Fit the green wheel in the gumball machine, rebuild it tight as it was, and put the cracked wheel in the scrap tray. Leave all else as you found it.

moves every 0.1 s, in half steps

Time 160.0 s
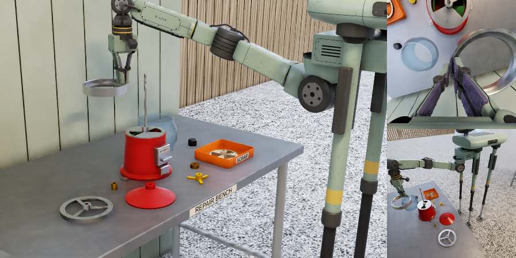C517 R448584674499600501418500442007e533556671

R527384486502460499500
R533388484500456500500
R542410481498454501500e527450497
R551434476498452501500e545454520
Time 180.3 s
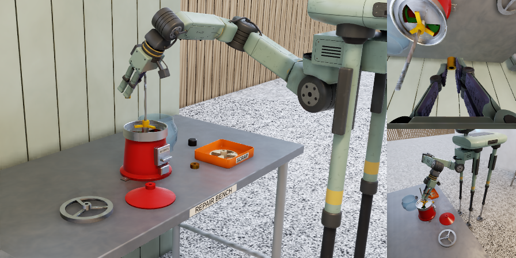C517 R458582629449582528451499413016e545549679

R531396557502464499500e568490550
R535418558502470499500
R534440556500474500500
R532468548500480500500
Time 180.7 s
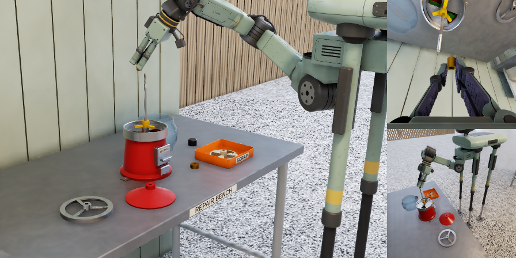C517 R466565642444582516472500404016e560548689

R527492539499486498500
R514514523499492498500
R505526509500496500500
R501518502
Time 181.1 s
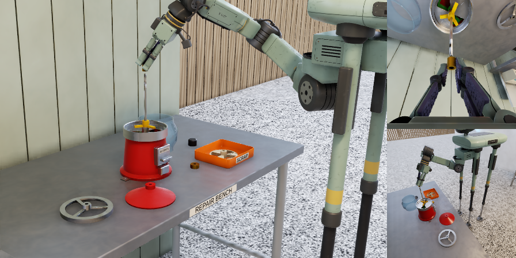C517 R469568646444582513478500402016e566552694

R500506500
hold
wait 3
R500502500
R501504502
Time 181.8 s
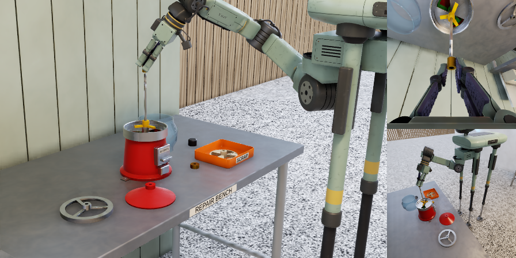C517 R469569646444582513478500403016e566553694

R501506502
R500508500
R500508500
R500508500
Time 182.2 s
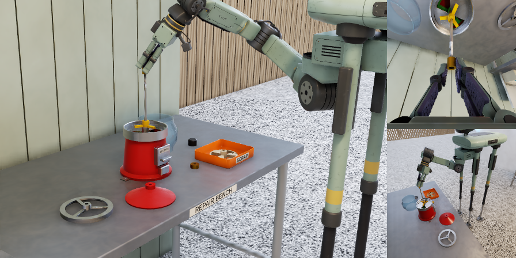C517 R469570646444582513478500402016e566553695

R500506500
R500504500
hold
hold
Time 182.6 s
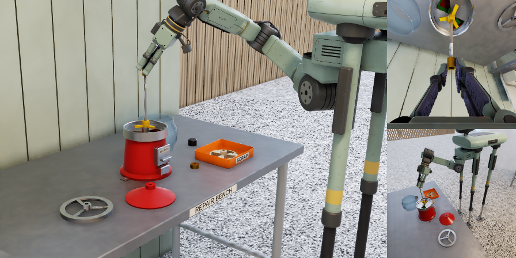C517 R469571646444582513478500403016e566554695

hold
R500520500
R500544500
R500568500e502538512
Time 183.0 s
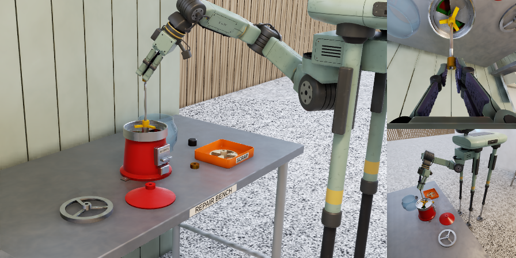C517 R469578646444582513478500403016e567556696

R500584500e503546514
R502592499e505548513
R502592499e504548511
R500582500
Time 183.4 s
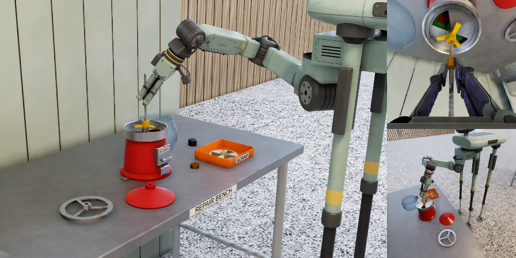C517 R469595646444582513478500403016e567566699

R500572500
R502554499
R502536499
R500518500
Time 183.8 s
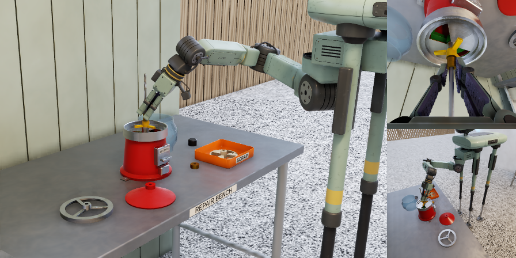C517 R469608646444582513478500403016e568572700

hold
hold
hold
R500500500500500500526
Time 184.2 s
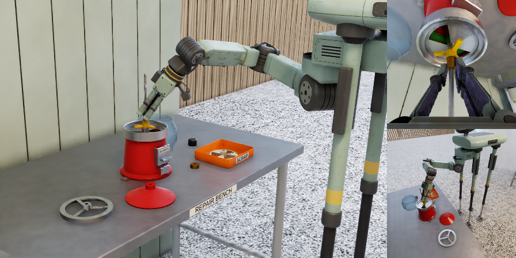C517 R469608646444582513478500403016e568573700

R502496499
R511482496
R523464494
R533450493
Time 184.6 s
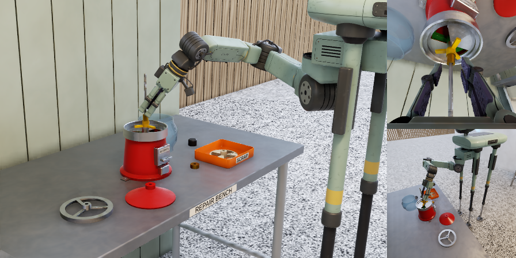C517 R473603645444582512478500402042e570570700

R540444494501500497500
R543452502501500496500
R541468515498502494496e528492507
R541490543495506487500e536508513
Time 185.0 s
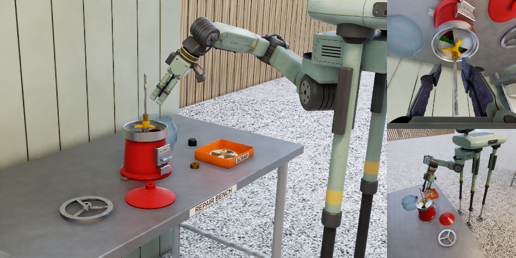C517 R482594647447584513477500403038e575565701

R538510572495508480492
R523526596494512477500
R509538609493516473495
R497542613493518473500
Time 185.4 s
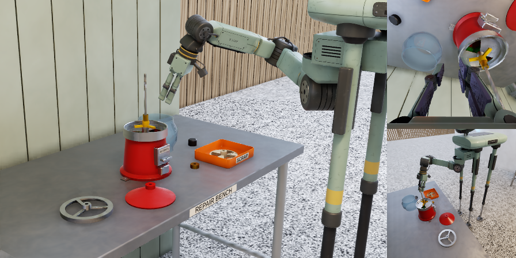C517 R486600668464593512467500405030e583568704

R492544617491518474500
R489544614491518474500
R487544613491518474500
R487542608490518476500
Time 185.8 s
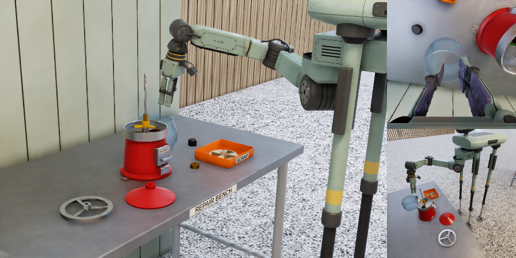C517 R484609693485599507455500411030e581570703

R487538602490518478500
R488534587491514482500
R490528569493510486500
R494520551497508491500
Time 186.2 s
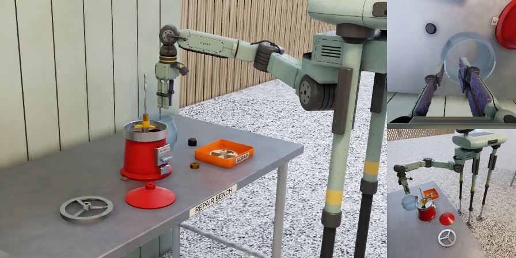C517 R482616711498600500446499416030e572572701

R495512535500506494500
R495506517501504497500
hold
hold
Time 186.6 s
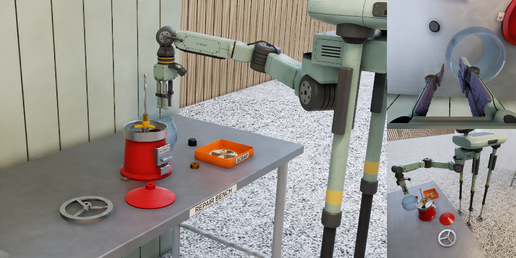C517 R482618714500600500444500417030e569572700

hold
R500512500
R500526500
R500536500
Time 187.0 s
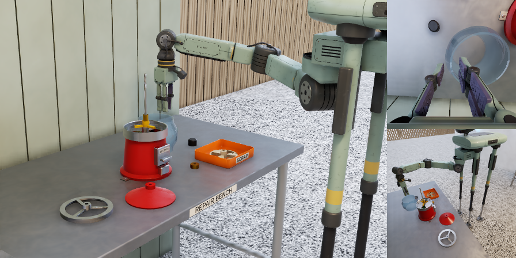C517 R482621714500600500444500417030e570573701

R500536500
R500532500
R500522500
R500510500
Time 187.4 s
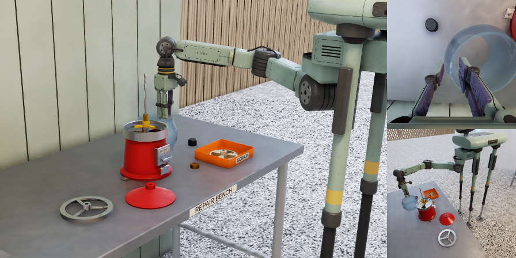C517 R482627714500600500444500417030e570577701

hold
hold
R499500498500500500470
hold
R500500500
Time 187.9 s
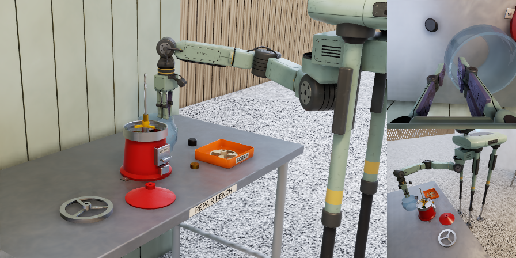C517 R482627714500600500444500417021e570577701

Re500508500
hold
hold
hold
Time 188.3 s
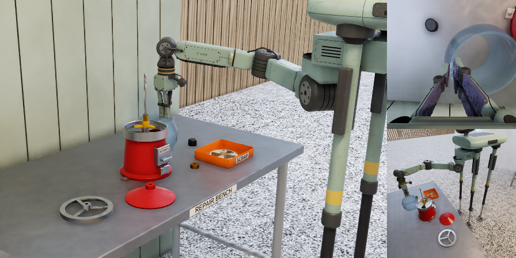C517 R482627714500600500444500417007e570578701

hold
hold
hold
hold
hold
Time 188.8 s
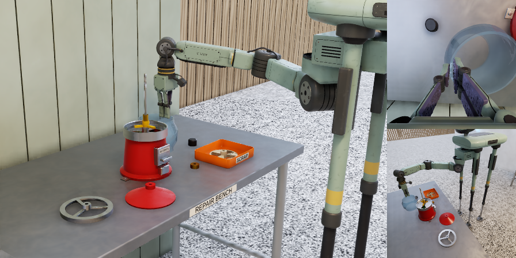C517 R482627714500600500444500417007e570578701

R500480500
R499454498
R500422489501498504500
R506398481502496506500
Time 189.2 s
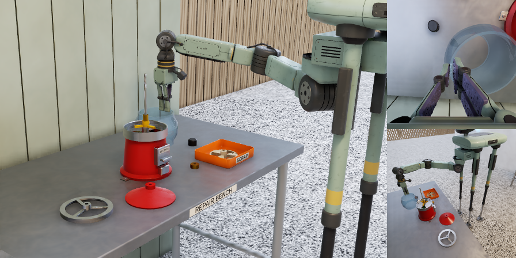C517 R482618713500600501445501417007e570573701

R510386475503496508500
R510382469503496509500e523424494
R511382466503498509500e528424490
R515382463506496511500e521432488
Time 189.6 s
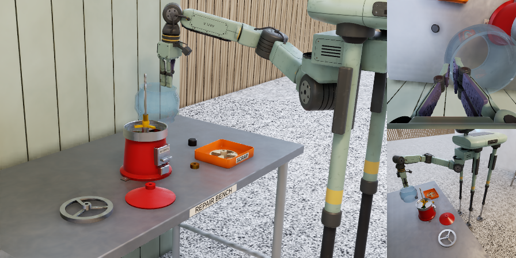C517 R484593707493600505447500415007e575558699

R513384464506496511500
R513384464504496511500
R511384460504496511500
R513382459506494511500
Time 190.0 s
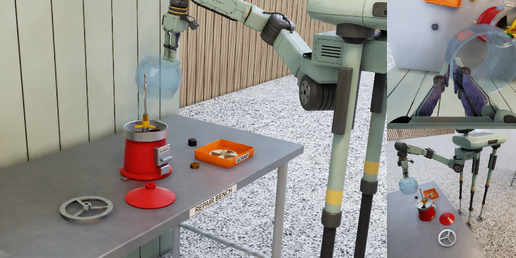C517 R487568698485598509450500413007e578546696

R513384457506494511500
R512388456504494511500e496458476
R507392449504492511500e491462474
R505408443503490509500
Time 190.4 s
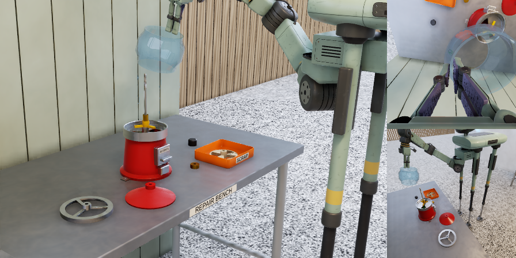C517 R489544688477597512455500411007e577535690

R500432434503488509500
R491458425503484508500
R480484414501480504500
R474500407501478502500
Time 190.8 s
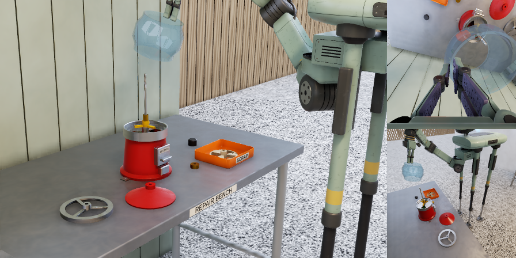C517 R487534672471595511466501406007e574530685

R472514421499480503500
R471526440498482501500
R476540473496490495500
R478550493494496489500
